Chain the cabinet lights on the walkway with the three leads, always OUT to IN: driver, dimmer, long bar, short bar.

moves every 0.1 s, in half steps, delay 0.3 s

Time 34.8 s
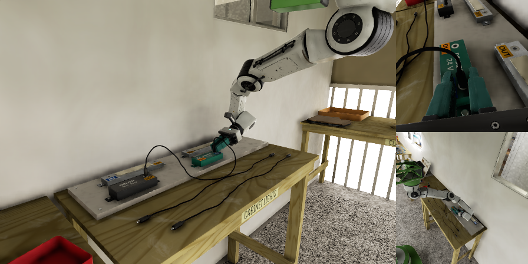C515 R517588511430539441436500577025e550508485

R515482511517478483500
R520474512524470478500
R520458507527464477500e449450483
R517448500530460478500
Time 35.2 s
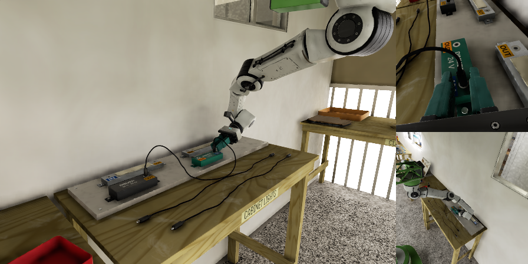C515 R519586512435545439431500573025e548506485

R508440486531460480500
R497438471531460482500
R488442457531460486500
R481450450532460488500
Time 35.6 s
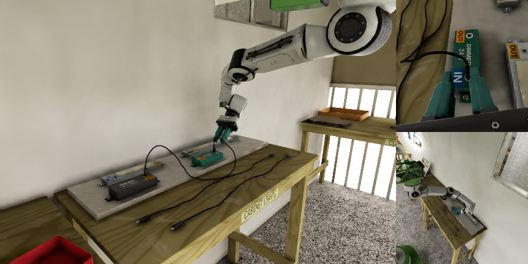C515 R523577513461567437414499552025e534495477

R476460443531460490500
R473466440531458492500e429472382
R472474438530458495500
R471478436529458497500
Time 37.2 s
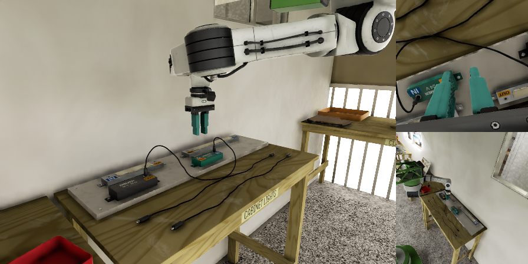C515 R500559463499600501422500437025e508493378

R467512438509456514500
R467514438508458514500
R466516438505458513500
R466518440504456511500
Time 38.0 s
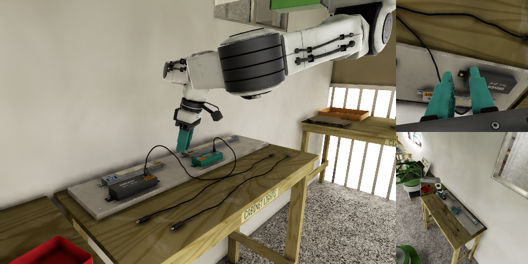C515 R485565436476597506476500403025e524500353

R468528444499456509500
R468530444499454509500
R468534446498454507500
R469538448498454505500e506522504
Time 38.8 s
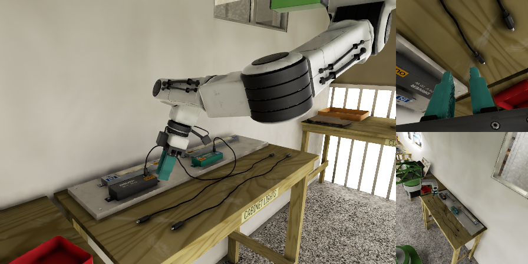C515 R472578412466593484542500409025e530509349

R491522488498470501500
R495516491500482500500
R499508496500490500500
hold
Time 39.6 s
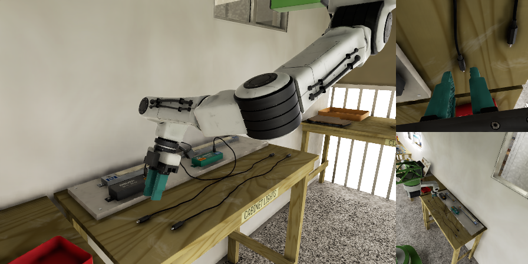C515 R467587405473592472572500431025e529515355

R493520492
R487534488
R483544483
R485546484
R489536487e503510503
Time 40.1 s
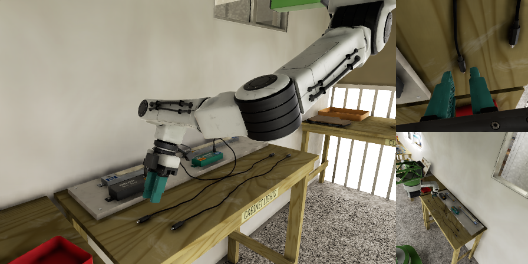C515 R466591404473592472572500431025e529517355

R493526492501502502500e501506502
R496518495
R499510496
hold
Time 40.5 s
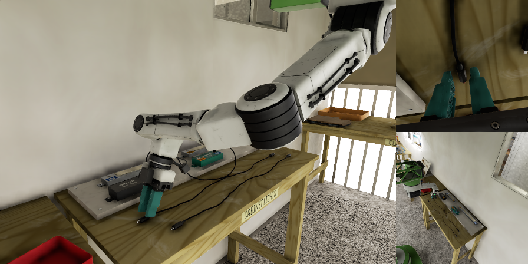C515 R463600401473592472572500431025e530520357

hold
R500498500500500500476
hold
hold
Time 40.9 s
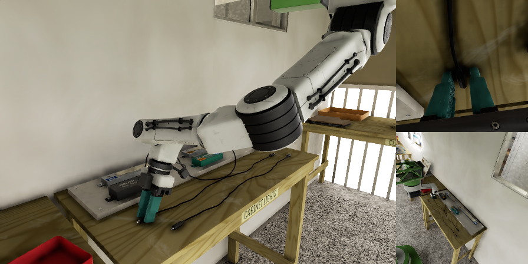C515 R463601400473592472572500430025e530521357

hold
hold
hold
hold
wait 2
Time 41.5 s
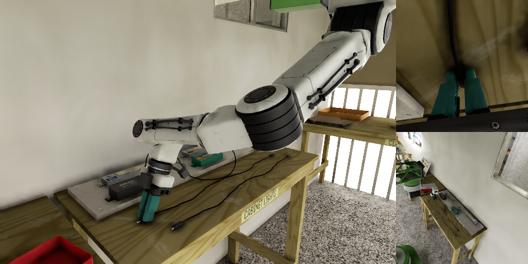C515 R463601400473592472572500430012e530521357

hold
R501486502506498498500
R501470504510496494500
R502448510517494489500
R504430522527492486500e502478482
R509418535532492483500
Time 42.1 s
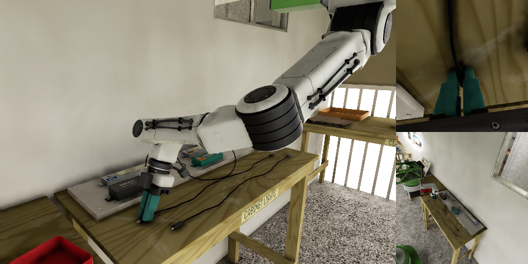C515 R463598401475594475573501431011e531520356

R514412548531492482500
R517418562531490482500
R521426571531490482500
R523436577533490481500e487502518
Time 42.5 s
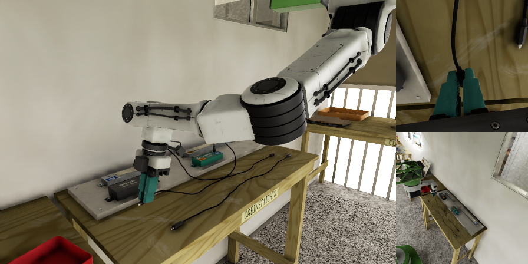C515 R464584406485599492577506436011e531516353

R523444583533490481500e486506520
R525454587531490482500e488516526
R525462589531490482500e493526531
R526470591534490483500e497532531
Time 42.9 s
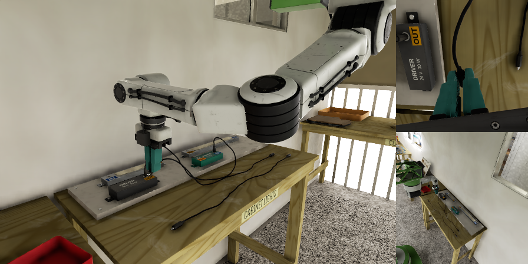C515 R468569422499599515582510444011e528517356

R528478590534490483500e500536532
R528486590533492481500e504542537
R526494591531492482500e507546540
R526502591532490483500e513550540
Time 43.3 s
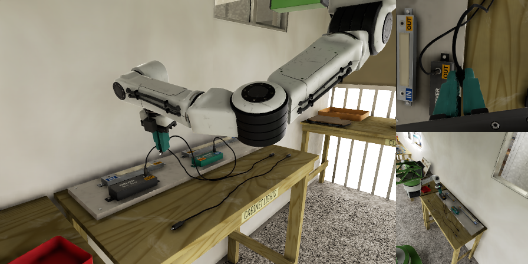C515 R474561441509592538587511452011e527523363

R528510590532490483500e520556542
R527518586534490483500e525558544
R526526584533490481500
R525532582533490481500
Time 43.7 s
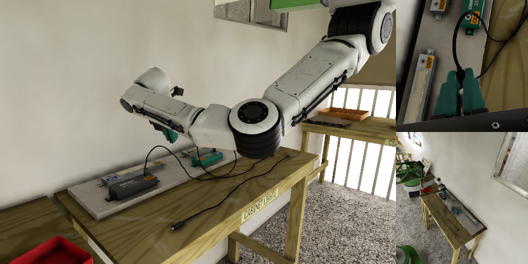C515 R479560460517578559592509461011e529533372

R524540579532490483500
R519542566530490484500
R516542552528490485500
R512534536523492487500
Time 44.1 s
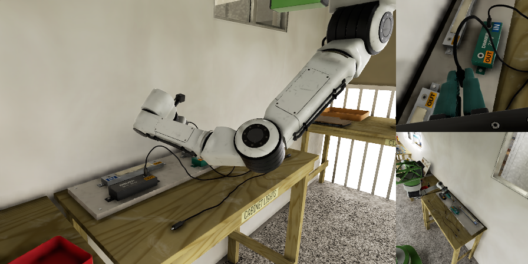C515 R484566478522559578595505469011e536546383

R509524524514496492500
R502510512
R501504504502498499500
hold
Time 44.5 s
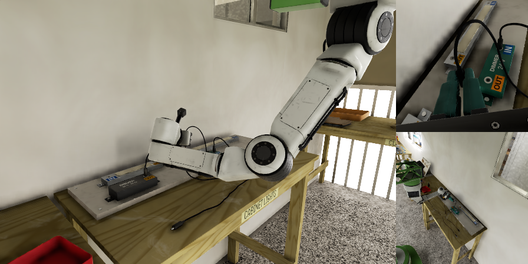C515 R487574489522541589597500476011e543554391

R499498498500500500500
R499498498
hold
hold
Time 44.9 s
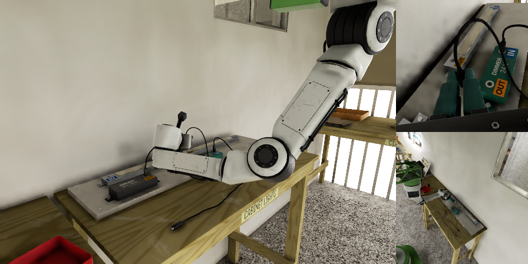C515 R488575490522539590597500477011e543554391

R515502505
R531504507e517512494
R547510512
R554518513
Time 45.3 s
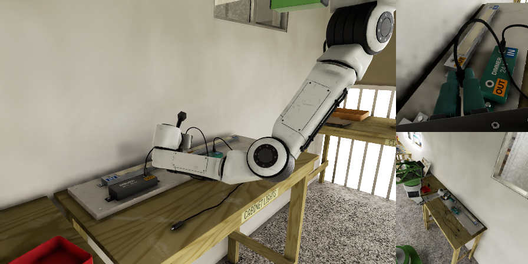C515 R488575490522539589597500476011e544555391

R546528514
R529532508
R514530503
R506524500
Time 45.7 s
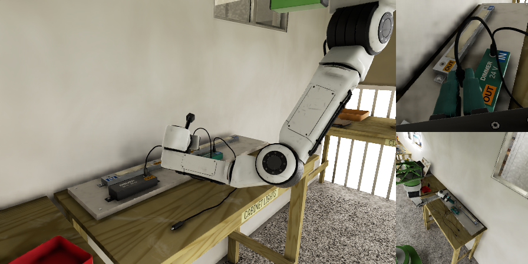C515 R498579492521539590597500477011e552560391

R502518499498502501500
R500516500
R500516500498500501500
R503516501496500501500
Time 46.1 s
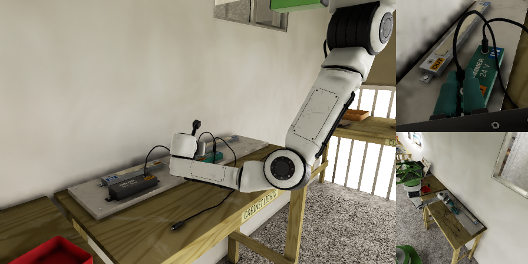C515 R500585493522539589597500476011e554561392

R503522501494500500500
R503526503
R505530502492502501500
R506534504
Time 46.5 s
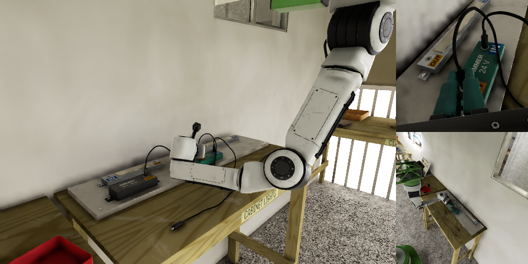C515 R500586493522540589597501476011e554561393

hold
hold
hold
hold
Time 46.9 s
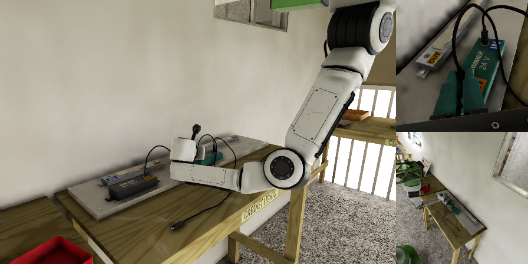C515 R500588493522539589597501476011e555561393

hold
hold
R505518502492500501500
R503512503496500500500
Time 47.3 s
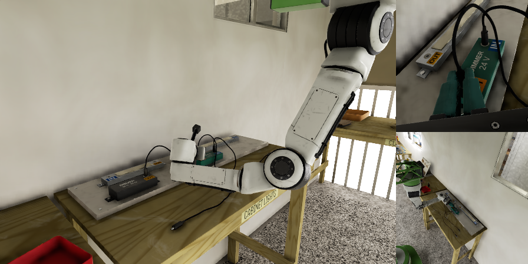C515 R500588493522539589597501476011e555561393

R501504502497500499500
R500496500499500498500e496496495
Re496496495
hold
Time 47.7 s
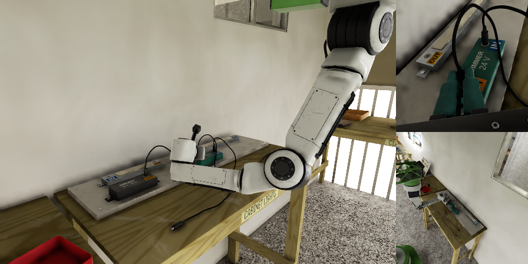C515 R500588493522539589597500476011e555562393

hold
R500496500502500499513
R500498500
hold
hold
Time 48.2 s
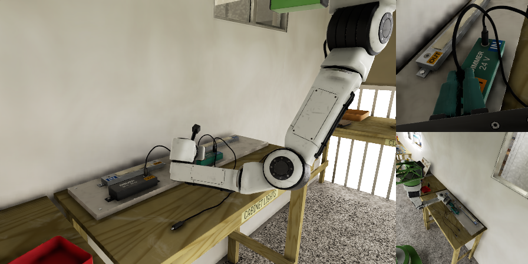C515 R500588493522540589597500476011e554561393

hold
R500500500498502501500
R500496496494506502500
R499492492489512504500
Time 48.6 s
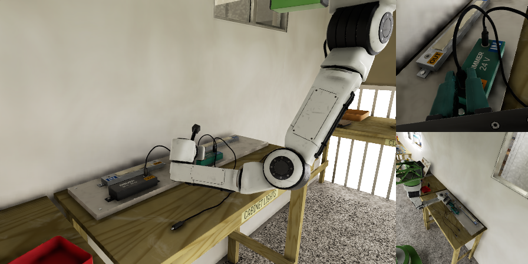C515 R500587493522539589597500476024e554561393

R499490485481522507500
R497486480472532511500
R498478477469538514500
R498470477468540517500
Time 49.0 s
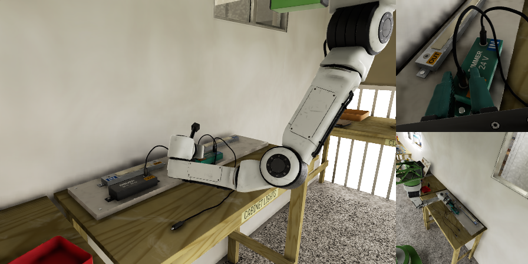C515 R500586492527545585595500470024e548557391

R504460477470542518500e419426501
R509454479472542522500
R516450485474542523500
R522450491477542524500
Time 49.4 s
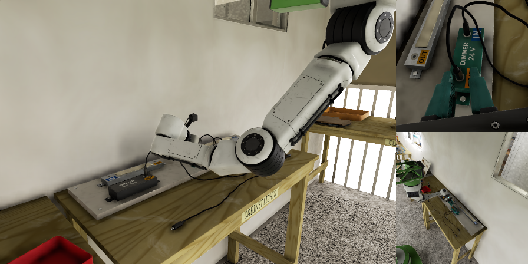C515 R499581487542565563583500445024e530543390

R529450497481542522500
R536454503483542524500
R542460510486544525500e463446531
R546466513487544527500e466446534
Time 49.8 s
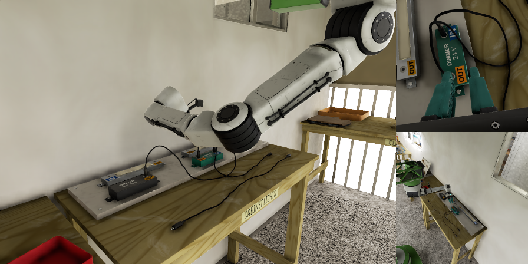C515 R503571484545582536562500422024e518529394

R547470516490542525500
R548476518492542524500
R550482519495544526500
R552484523497544525500
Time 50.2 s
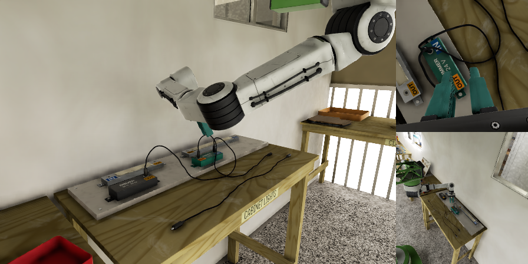C515 R512563486536593513534500406024e511519401

R552488523499542524500
R552492523500544522500e490472547
R552496525502544521500e492472546
R553500527505544519500
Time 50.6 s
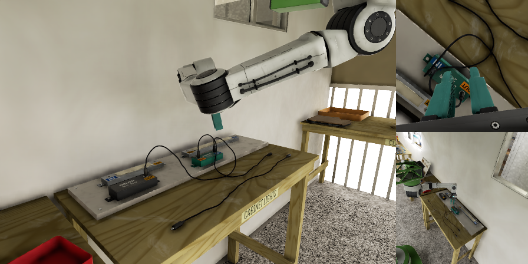C515 R523559491520598501503500400024e508512410

R552504525507544519500
R551504526507544519500
R551506526508544516500
R551510527510546515500
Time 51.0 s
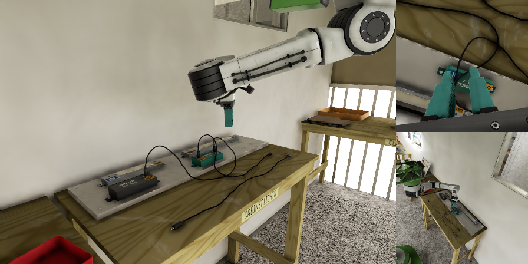C515 R534559497504600499470500405024e507508420

R549512526509546514500e505490536
R549514526509546512500e505490535
R549516526511544511500e505496530
R549518526512546508500e507502525
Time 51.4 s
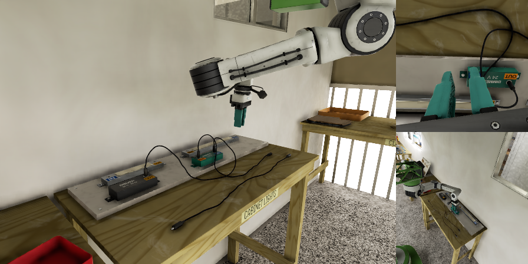C515 R545560502492599506440500420024e508506428

R547518527511546506500e509506522
R546520525511546506500e508506521
R546524525510546505500e506506517
R544526526511546502500e508506514
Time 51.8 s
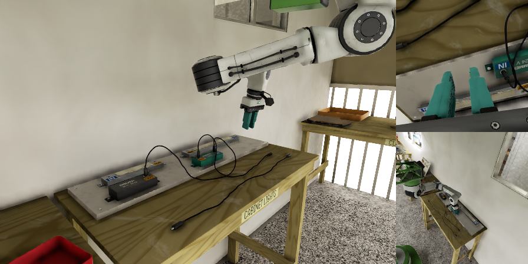C515 R555564508488598517417500445024e510506435

R543528524510546503500
R542528525509548501500
R542532525508548499500
R539534524508548499500
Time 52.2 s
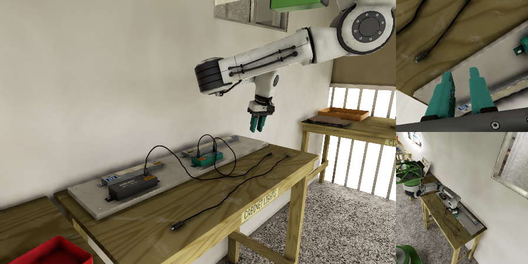C515 R564570514493596528403500476024e511507439

R536536521506548500500e508506514
R531534520506548500500e508504514
R526532518504548499500e507504512
R521532516504548499500e506502510
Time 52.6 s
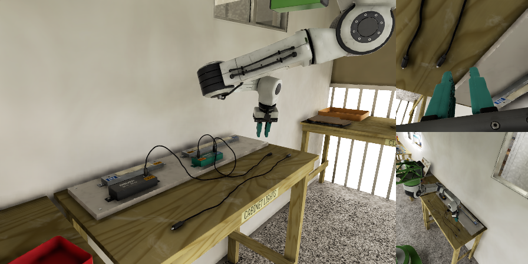C515 R573577519504594534401500512024e513510441

R516526513504546499500
R512522508502544499500
R507516506499534498500
R504512505500522500500
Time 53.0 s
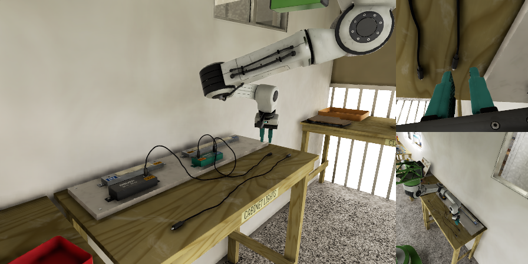C515 R578584523516593533411500546024e515510444

R503506501
hold
hold
hold
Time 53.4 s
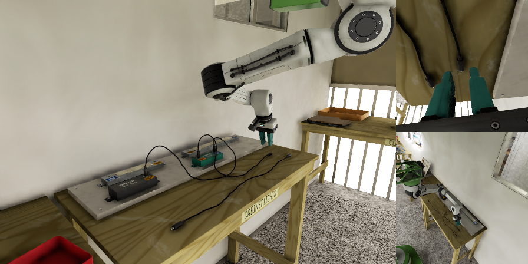C515 R580587524524593529423500564024e515511445

R506510504500504500500
R510522509500506500500
R516536513499506498500
R517544517500506500500e521522522
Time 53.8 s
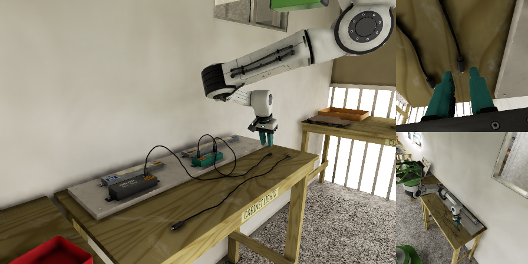C515 R580588524524593529424500565024e516511446

R516544515500506500500e521522522
R513538512500506500500e516518515
R509528507
R504518505
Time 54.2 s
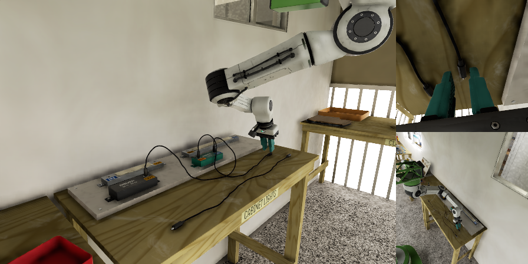C515 R583597528526593527427500568024e520516450

R501508502
hold
hold
R502500499500500500476
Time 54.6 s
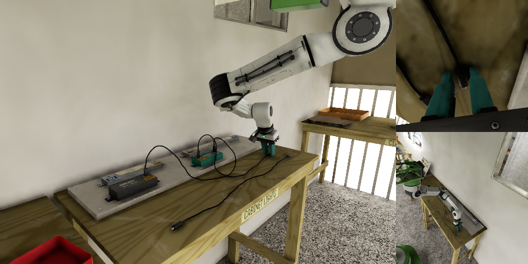C515 R584601529526593527428500569024e522518451

hold
hold
hold
hold
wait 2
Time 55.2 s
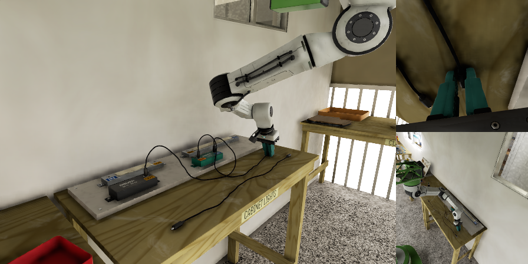C515 R585601529526593527428500569012e522519451

hold
R500492500500504504500
R501484502500508511500
R503474501499512520500
R504468500497516527500
R508460499495520532500
